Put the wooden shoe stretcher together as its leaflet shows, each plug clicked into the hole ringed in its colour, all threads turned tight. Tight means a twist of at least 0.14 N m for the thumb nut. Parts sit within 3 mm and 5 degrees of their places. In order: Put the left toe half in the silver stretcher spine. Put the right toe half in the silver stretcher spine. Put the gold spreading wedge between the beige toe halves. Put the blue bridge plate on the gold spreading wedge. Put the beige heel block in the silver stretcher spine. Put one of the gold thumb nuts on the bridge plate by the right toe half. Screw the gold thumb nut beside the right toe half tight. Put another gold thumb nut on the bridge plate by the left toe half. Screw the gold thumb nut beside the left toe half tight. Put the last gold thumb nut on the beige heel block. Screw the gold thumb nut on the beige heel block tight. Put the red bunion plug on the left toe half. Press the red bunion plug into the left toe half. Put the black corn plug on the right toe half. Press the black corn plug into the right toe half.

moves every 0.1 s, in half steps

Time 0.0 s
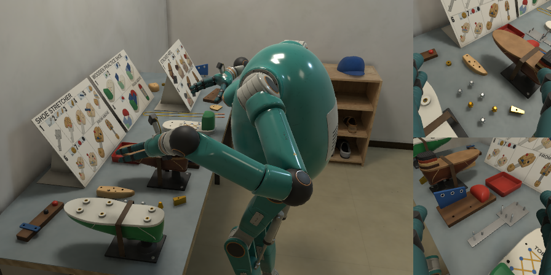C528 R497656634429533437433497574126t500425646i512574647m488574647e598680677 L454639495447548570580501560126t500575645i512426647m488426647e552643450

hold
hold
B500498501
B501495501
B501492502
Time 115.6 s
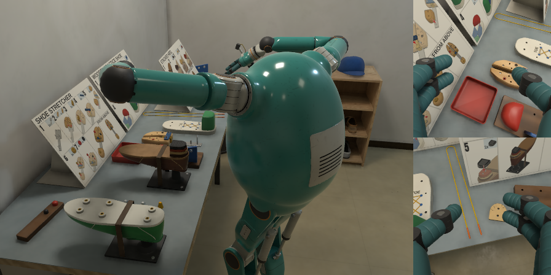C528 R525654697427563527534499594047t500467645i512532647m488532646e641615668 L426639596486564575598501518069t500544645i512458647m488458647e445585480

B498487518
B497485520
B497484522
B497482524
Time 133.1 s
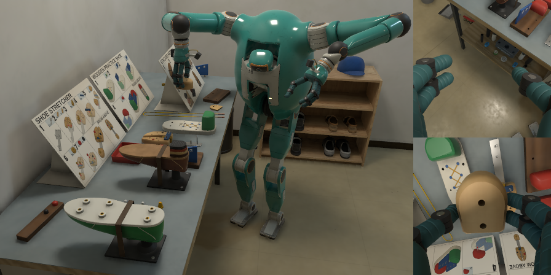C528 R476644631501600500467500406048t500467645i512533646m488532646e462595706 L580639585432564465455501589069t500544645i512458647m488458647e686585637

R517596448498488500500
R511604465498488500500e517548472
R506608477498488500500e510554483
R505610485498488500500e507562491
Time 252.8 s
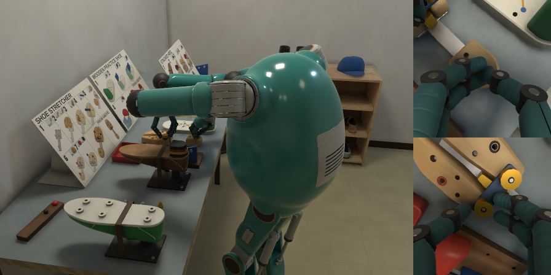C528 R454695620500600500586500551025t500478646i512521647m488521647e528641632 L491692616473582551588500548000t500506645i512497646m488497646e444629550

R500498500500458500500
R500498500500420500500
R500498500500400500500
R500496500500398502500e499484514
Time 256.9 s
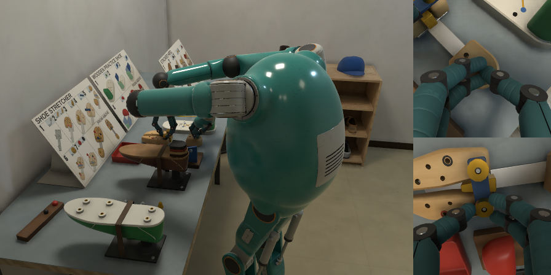C528 R454695621500600500592500461014t500485646i512516647m488516647e526627639 L491692616473582551588500548000t500506645i512497646m488497646e444629550

R500500502500602498500t500510495i500493497m500492496
R500500502500604498500m500493497e502502502
R500500502500604500500t500510496i500493497m500492497
R502498502500604500500i500493498
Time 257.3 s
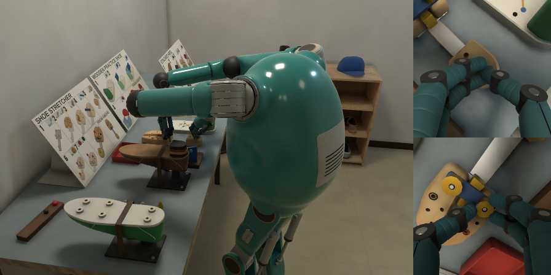C528 R454695621500600500548500412012t500486645i512515646m488515646e527628640 L491692616473582551588500548000t500506645i512497646m488497646e444629550

R502498502500604500500
R500500500500604498500
R500500500500604498500e500502498
R500500500500604500500
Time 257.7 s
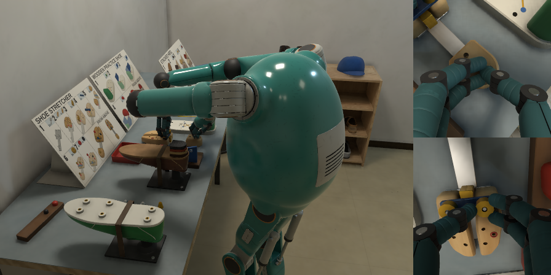C528 R455695621499600500464499407012t500486645i512515646m488514646e528630640 L491692616472582551588500548000t500506645i512497646m488497646e444629550

R500498500500604500500
R500500500500604498500
R498500500500604498500
R498498500500604500500
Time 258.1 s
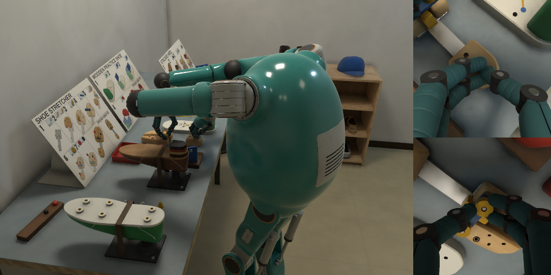C528 R455695621499600500409499458012t500485645i512515646m488513646e528632639 L491692616472582551588500548000t500506645i512497646m488497646e444629550

R498500500502604500500m500494498
R498500502502604500500e500504496
R498500502500604500500
R498500502500604500500
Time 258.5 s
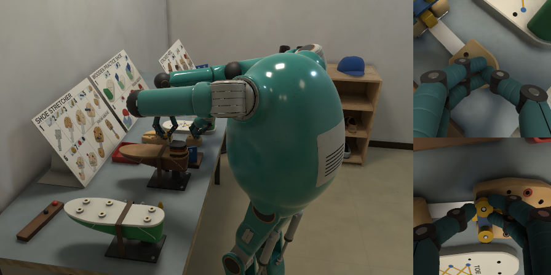C528 R455695621499600501406499533012t500485645i512514646m488513646e528633639 L491692616472582551588500548000t500506645i512497646m488497646e444629550

R498500500500604500500
R498500500500604500500
R498500502500604498500
R496500502500604498500e497504492
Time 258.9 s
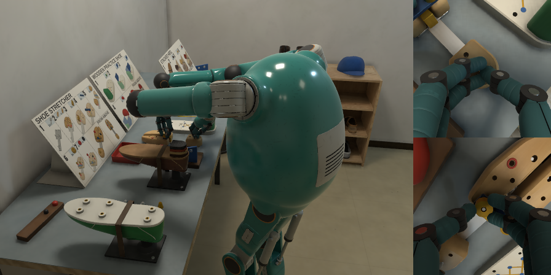C528 R455695620500600501455499589012t500485645i512514646m488513646e528636637 L491692616472582551588500548000t500506645i512497646m488497646e444629550

R498500502502604500500
R498500502502604500500
R498500502500604500500
R498500502500604498500
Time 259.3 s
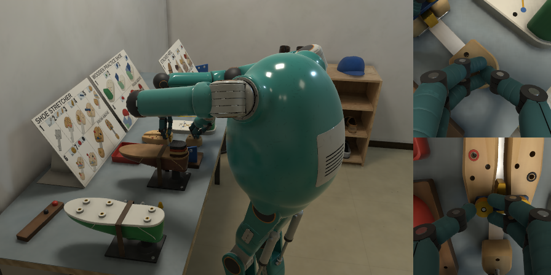C528 R455695620500600501530499595012t500485646i512514646m488513646e528638635 L491692616473582551588500548000t500506645i512497646m488497646e444629550

R498500502500604498500
R498500502500604500500e499506492
R498500502500596500500
R498500502500560500500
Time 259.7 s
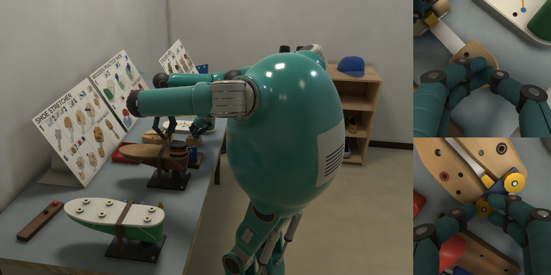C528 R454695621500600500585500553012t500485645i512514646m488514646e528640633 L491692616472582551588500548000t500506645i512497646m488497646e444628550

R500500500500522500500
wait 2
Rt500508497i500495498m500496499
Rt500503499i500498499m500499499
Rt500499500i500501500m500501500
Rt500498500i500502500m500502500
Rt500497500i500503500m500503500
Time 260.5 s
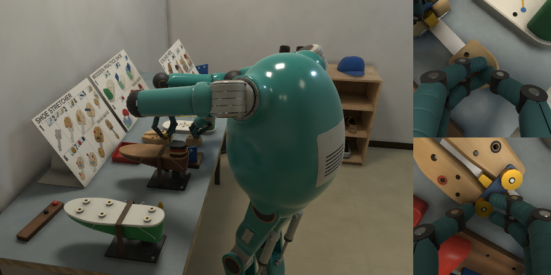C528 R454695621500600500587500549016t500483646i512516647m488515646e528641633 L491692616473582551588500548000t500506645i512497646m488497646e444628550

Rt500496500i500504500m500504500
Rt500495500i500505500m500506500
Ri500503500m500504500
Rt500498500
hold
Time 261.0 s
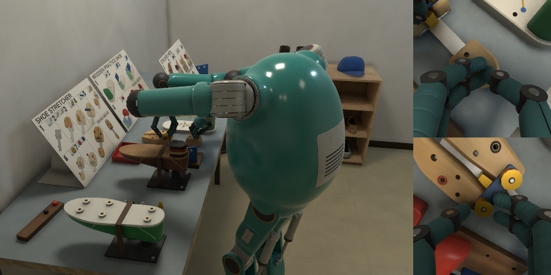C528 R454695621500600500587500549026t500478646i512521647m488521646e528641633 L491692616473582551588500548000t500506645i512497646m488497646e444628550

R500500500500494500500
R500500500500458500500
R500498500500418500500
R500496500500400500500
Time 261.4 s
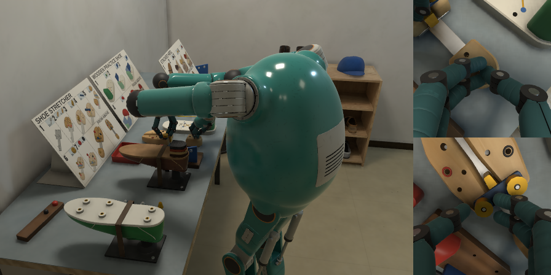C528 R454695621501600500568499573026t500478646i512521647m488521646e528640633 L491692616472582551588500548000t500506645i512497646m488497646e444628550

R502496500500398502500
R502498500500398502500e502486516
R502498500500396500500
R500496500500396500500
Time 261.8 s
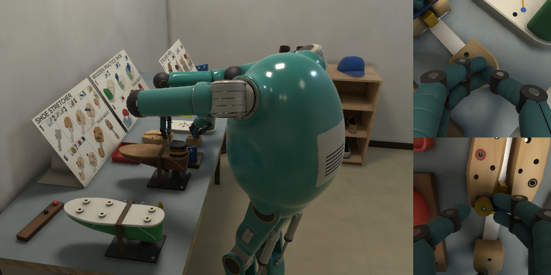C528 R455694620500600501498499600026t500478646i512521647m488521646e528637636 L491692616472582551588500548000t500506645i512497646m488497646e444628550

R502498502498396500500
R502498502498396500500
R500500500500398502500
R500500500500396502500e499484510
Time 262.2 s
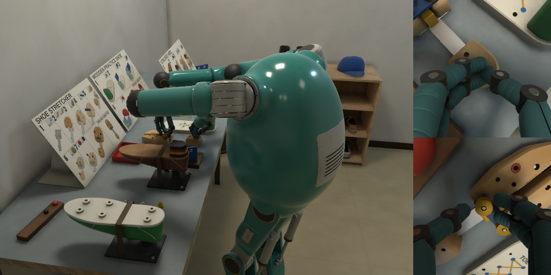C528 R455694621500600501436499577026t500478646i512521647m488521646e528635637 L491692616472582551588500548000t500506645i512497646m488497646e444628550

R500500502500396500500
R500498504500396500500
R500500502500398500500
R498500500500398500500
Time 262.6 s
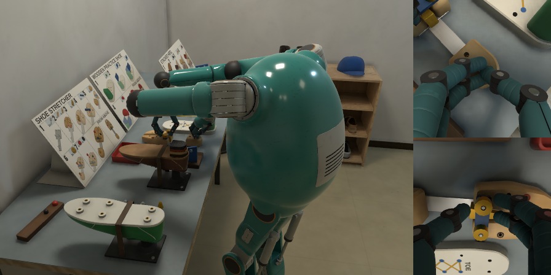C528 R455694621499600501400499502026t500478646i512521647m488521646e528632639 L491692616472582551588500548000t500506645i512497646m488497646e444628550

R498500500500396500500
R500502500500396500500
R500500502498396500500e499488508
R498500500498396500500
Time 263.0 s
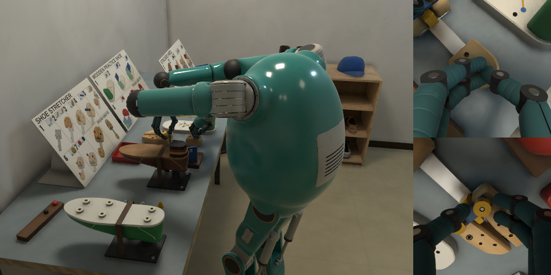C528 R455694621499600500427500432026t500478646i512521647m488521646e528630640 L491692616473582551588500548000t500506645i512497646m488497646e444629550

R498500502500396502500
R498500500500398502500
R500500500500398500500
R498502498500396500500
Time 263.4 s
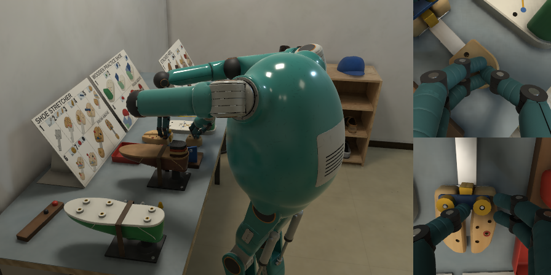C528 R454694621499600500494500400026t500478646i512521647m488521646e527629640 L491692616473582551588500548000t500506645i512497646m488497646e444629550

R498502498500396502500e498488498
R500502498500396502500
R500502500500396500500
R500506498500396500500
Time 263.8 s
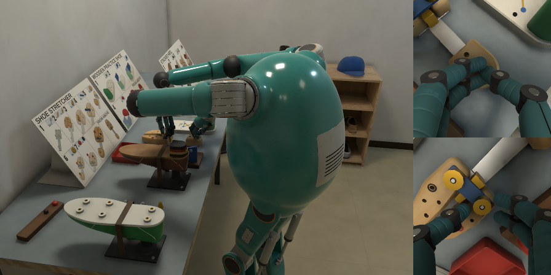C528 R454695621500600500565500424026t500478646i512521647m488521646e527627639 L491692616472582551588500548000t500506645i512497646m488497646e444628550

R498504498498396500500
R500502500500398500500
R500502498500404502500e498492502
R500502498500438502500
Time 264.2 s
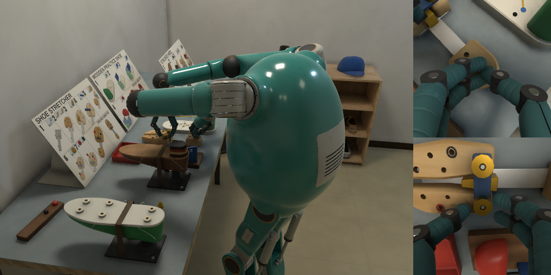C528 R454695621500600500599500489026t500478646i512521647m488521646e526626639 L491692616473582551588500548000t500506645i512497646m488497646e444628550

hold
R500500502
hold
Rt500505499i500496500m500497500
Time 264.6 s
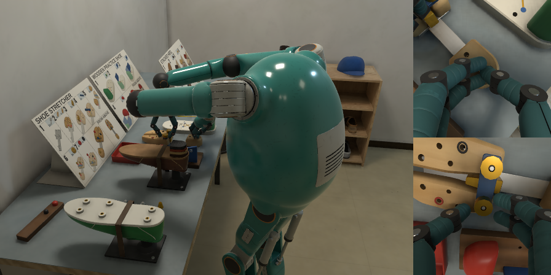C528 R454695621500600500600500499026t500478646i512521647m488521646e526626639 L491692616473582551588500548000t500506645i512497646m488497646e444628550

R500498504t500506499i500495500m500496500
R501498506t500506500i500495500
Rt500504500i500495500m500496500
R498500502500506500500t500499500i500495500m500496500
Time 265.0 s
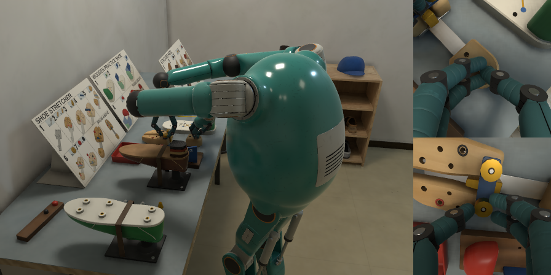C528 R454695621500600500600500499016t500483646i512516647m488517646e526626640 L491692616473582551588500548000t500506645i512497646m488497646e444628550

R500500502500542498500m500496500
R500500502500582498500t500502499i500499499m500499500
R500500502500600500500t500507498i500497498m500497499
R498500500500602500500t500510497i500495498m500494498
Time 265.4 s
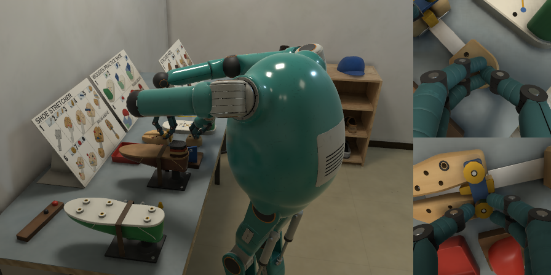C528 R454695622500600500587500452014t500484645i512513646m488516647e527627640 L491692616472582551588500548000t500506645i512497646m488497646e444628550

R498500500500604500500e500502500
R500500500500604498500t500506498
R500500500500604500500t500506498i500494498m500493497
R498500500500604500500t500507497i500493497m500492497
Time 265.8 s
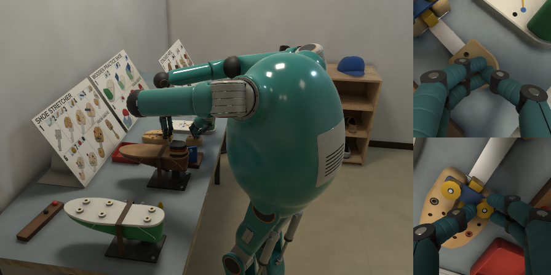C528 R455695622500600500529500404012t500485645i512513646m488516647e527628640 L491692616472582551588500548000t500506645i512497646m488497646e444628550

R498500500500604500500
R498500500500604500500
R496500502500602500500e500502500
R496500502500602500500t500508497
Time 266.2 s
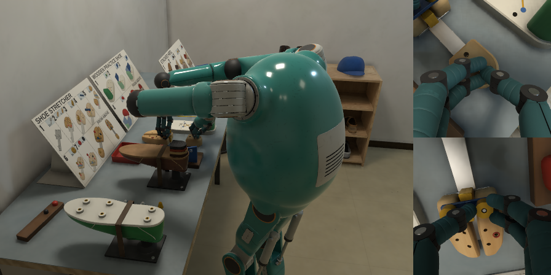C528 R455695622499600500455500411012t500485645i512513646m488516646e528630640 L491692616472582551588500548000t500506645i512497646m488497646e444628550

R496500502500604500500
R498500502500604498500
R498500502500604498500
R498500502502604500500
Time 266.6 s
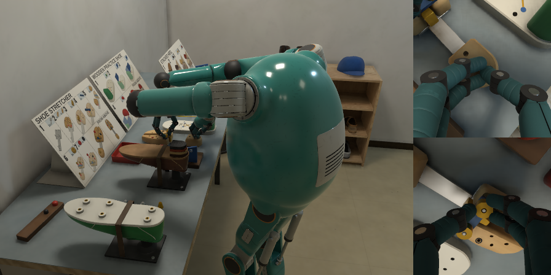C528 R455695622500600500406500467012t500485645i512513646m488515646e528632639 L491692616472582551588500548000t500506645i512497646m488497646e444629550

R498500502502604500500e500504500
R498500504500604500500
R498500504500604500500
R500500502500604500500
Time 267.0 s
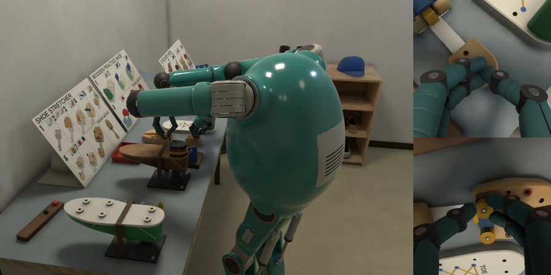C528 R455695621499600501409499542012t500485645i512512646m488515646e528634639 L491692616473582551588500548000t500506645i512497646m488498646e444629550

R500500502500604498500
R500500502500604498500t500507498i500496499m500495498
R500500500500604498500t500508497i500495498m500494498
R500500500500604500500i500494498m500493498e501506494
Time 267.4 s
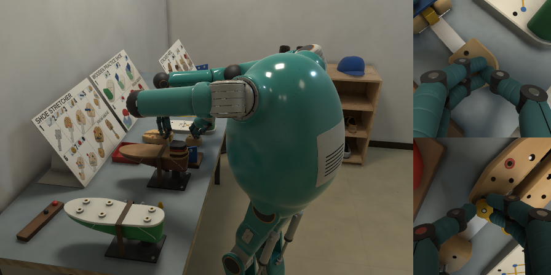C528 R454695621500600500464500593012t500485645i512513646m488516646e528636637 L491692616473582551588500548000t500506645i512497646m488498645e444629550

R500502500502604500500
R502502500500604498500t500508497
R502502500500604498500
R500500500500604498500
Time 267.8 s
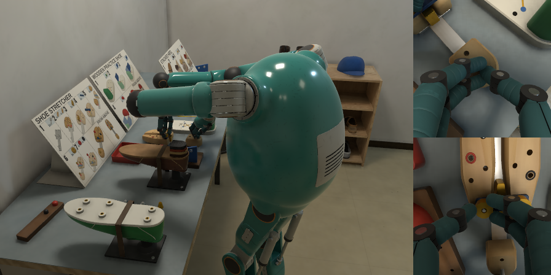C528 R454695622500600501539499592012t500485645i512513646m488516647e528638635 L491692616473582551588500548000t500506645i512497646m488498645e444628550

R500500500500604498500e499510494
R502502500500596500500
R502502498500560500500
R502500498500522500500
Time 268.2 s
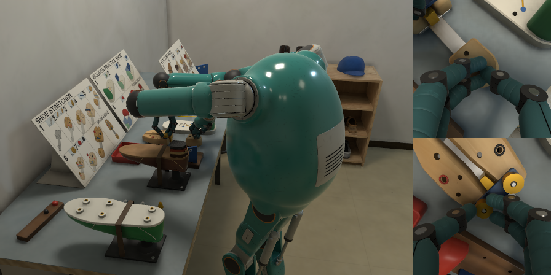C528 R454695622500600500586500551012t500485645i512513646m488515647e528640633 L491692616473582551588500548000t500506645i512497646m488498645e444629550

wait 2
Rt500506497i500496498m500495498
Rt500502499i500499499m500498499
Rt500499500i500501500m500501500
Rt500498500i500502500m500502500
Rt500497500i500504500m500504500
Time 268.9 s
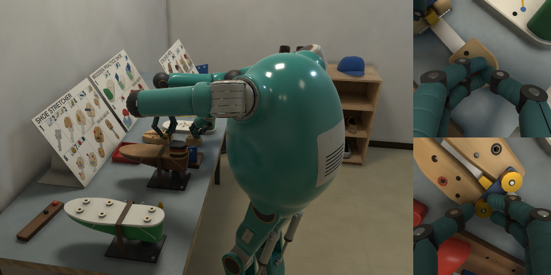C528 R454695622500600500587500549016t500483645i512514646m488517647e528641633 L491692616473582551588500548000t500506645i512497646m488498645e444629550

Rt500496500i500505500m500505500
Rt500496500i500506500m500503500
Rm500502500
R500500500500492500500i500503501
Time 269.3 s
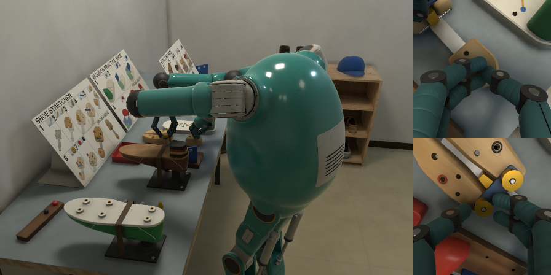C528 R454695621500600500587500550025t500479645i512520646m488521647e528641633 L491692616473582551588500548000t500506645i512497646m488498645e444629550

R500500500500456500500
R500498500500420500500
R500496500500402500500
R502496500500396500500e499482512
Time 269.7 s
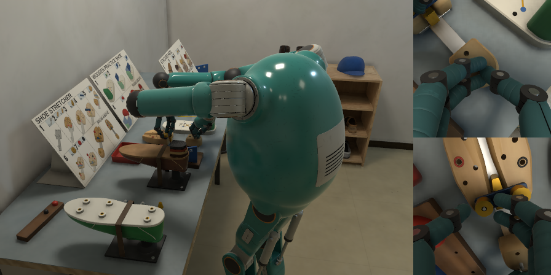C528 R454695621500600501545499589026t500478645i512521647m488521647e528639634 L491692616473582551588500548000t500506645i512497646m488498645e444629550

R502498500500396500500
R500498500500398502500
R502498500500396500500
R502498502500396500500
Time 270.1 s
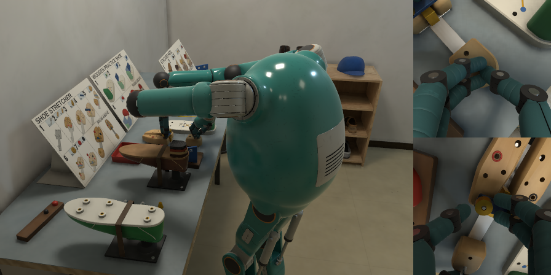C528 R455694621500600502470499595026t500478645i512521647m488521647e528636637 L491692616473582551588500548000t500506645i512497646m488498645e444629550

R500498500500396500500
R500500500500398502500e501484512
R500500502498396500500
R500500504498396500500
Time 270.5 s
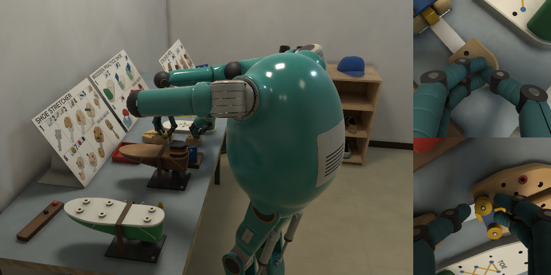C528 R455694622499600501412499548026t500478645i512521647m488521647e528633639 L491692616473582551588500548000t500506645i512497646m488498645e444629550

R500500500500396500500
R500500500500398502500
R498500502500398500500
R500500502500396500500
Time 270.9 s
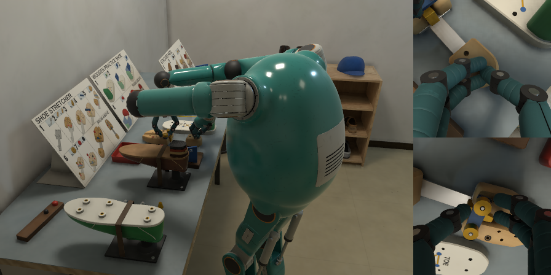C528 R455694622499600501404499474026t500478645i512521647m488521647e528632640 L491692616473582551588500548000t500506645i512497646m488498645e444629550

R500500500500396500500e499486506
R498502502500396500500
R496500502500396502500
R498500500498398500500
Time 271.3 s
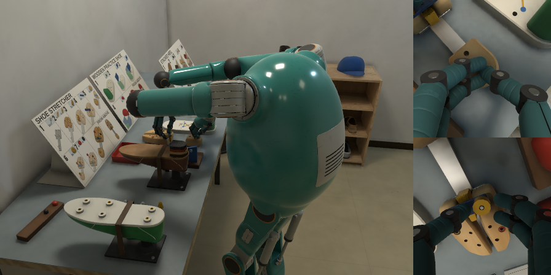C528 R454694622499600500449499414026t500478645i512521647m488521647e528629640 L491692616473582551588500548000t500506645i512497646m488498645e444629550

R500500500500398500500
R500500498500396502500
R498500498500396502500
R498502500500396500500e496488496
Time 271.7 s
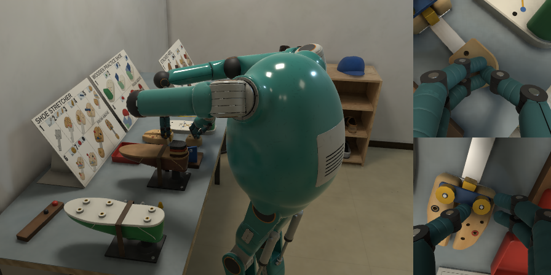C528 R454694622499600500523500403026t500478645i512521647m488521647e527628640 L491692616473582551588500548000t500506645i512497646m488498645e444629550

R498504498500396500500
R498504498500396500500
R500504498500398500500
R500502498500398502500
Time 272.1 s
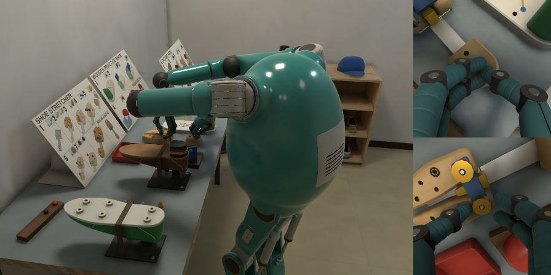C528 R454695622500600500584500446026t500478645i512521647m488521647e526627639 L491692616473582551588500548000t500506645i512497646m488498645e444629550

R500502500498396502500
R500504500500402500500e498490498
R500502500500440500500
R500500498500478500500
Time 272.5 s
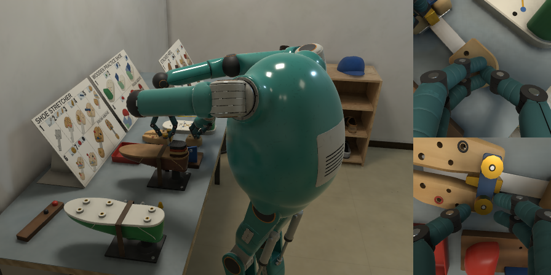C528 R454695622500600500600500499026t500478645i512521647m488521647e526625639 L491692616473582551588500548000t500506645i512497646m488498645e444629550

hold
hold
hold
R498500504t500503500i500495500m500496500
R499500508t500504500i500494500m500495500
